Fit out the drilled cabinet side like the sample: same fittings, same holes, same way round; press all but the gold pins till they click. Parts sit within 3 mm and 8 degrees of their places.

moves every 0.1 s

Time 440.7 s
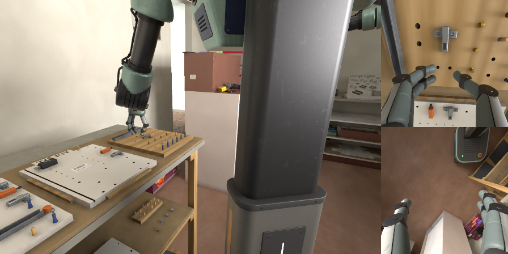C517 R624529486500600500402500483126t500425646i512574647m488574647e679455431 L436579488497600501588503453032t500525645i512476646m488476647e457522412

L513509528
L508509517
L503506508
hold
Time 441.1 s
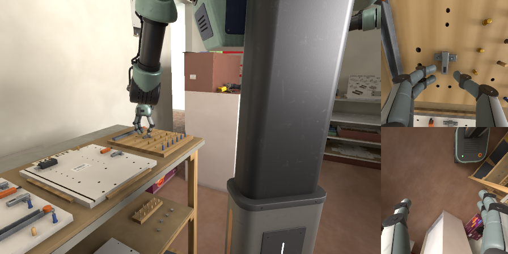C517 R624529486500600500402500483126t500425646i512574647m488574647e679455431 L441582499496600501588504453032t500525645i512476646m488476647e463520421

L500500499
hold
hold
hold
hold
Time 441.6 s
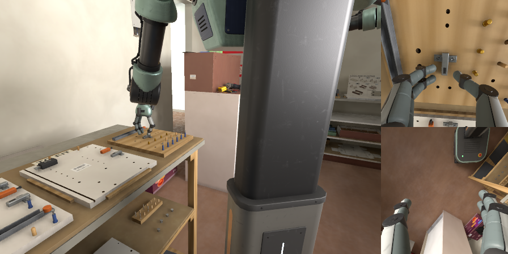C517 R624529486500600500402500483126t500425646i512574647m488574647e679455431 L441583499496600502588504453032t500525645i512476646m488476647e463520421

L498500498
hold
hold
hold
L500504499t500496500i500504500m500504500
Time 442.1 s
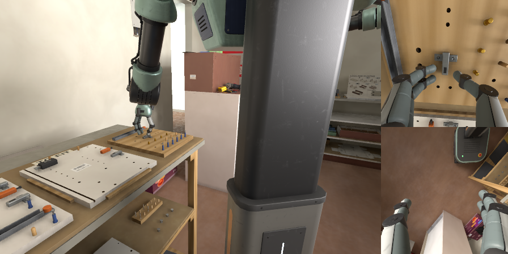C517 R624529486500600500402500483126t500425646i512574647m488574647e679455431 L441583499496600502588504453032t500525645i512476646m488476647e463520421

L500508499i500505500m500505500
L500509499t500496500m500505500
L500507499t500496500i500505500m500505500
L500504499t500496500i500505500m500505500
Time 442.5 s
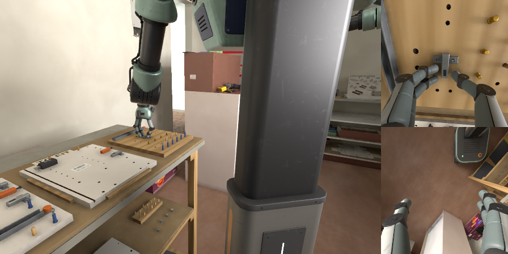C517 R624529486500600500402500483126t500425646i512574647m488574647e679455431 L441586499497600502588504453023t500521645i512481646m488481647e463520421

Lt500496500i500505500m500505500
L499500499t500496500i500505500m500505500
Lt500496500i500505500m500505500
Lt500496500i500505500m500505500
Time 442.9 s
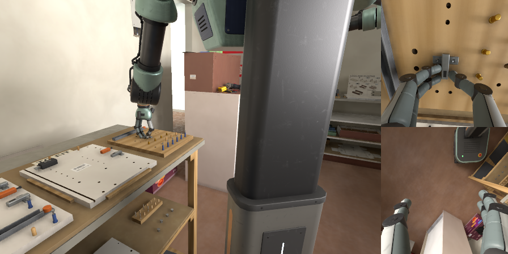C517 R624529486500600500402500483126t500425646i512574647m488574647e679455431 L441587499496600502588504453013t500516645i512486647m488487647e463520421

Lt500501500i500501500m500505500
Lt500493497i500505497m500506497
Lt500485493i500511495m500511495
Lt500478489i500515493m500514493
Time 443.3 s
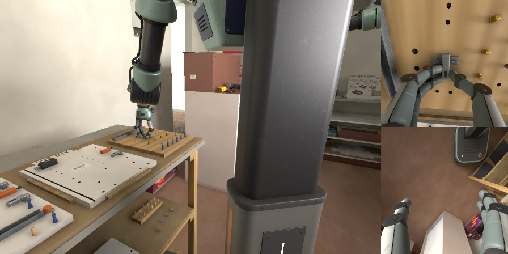C517 R624529486500600500402500483126t500425646i512574647m488574647e679455431 L441587499496600502588504453009t500515645i512488646m488489646e463520421

L500499499t500479490
Li500515494m500515493
Lt500481491
hold
L500498499
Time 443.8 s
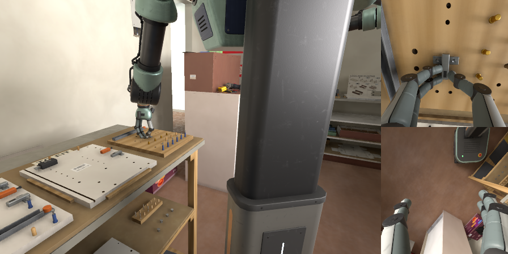C517 R624529486500600500402500483126t500425646i512574647m488574647e679455431 L441587499496600502588504453008t500514644i512488646m488489646e463520421

hold
hold
hold
L500496499
L500492499
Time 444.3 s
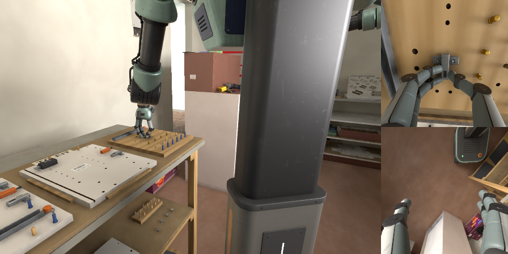C517 R624529486500600500402500483126t500425646i512574647m488574647e679455431 L441586499496600502588504453008t500514644i512488646m488489646e463520421

L500487499
L498484497
L490483491
L479486482
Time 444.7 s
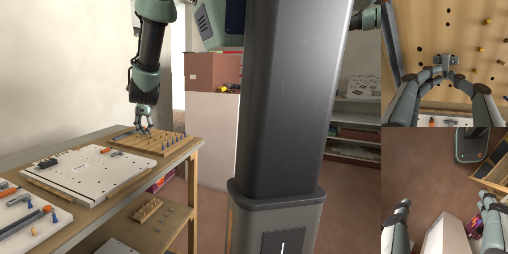C517 R624529486500600500402500483126t500425646i512574647m488574647e679455431 L440581498496600502588504453008t500514644i512488646m488489646e461521419

L467491473
L459496466500500500500
L455499463
L455500463
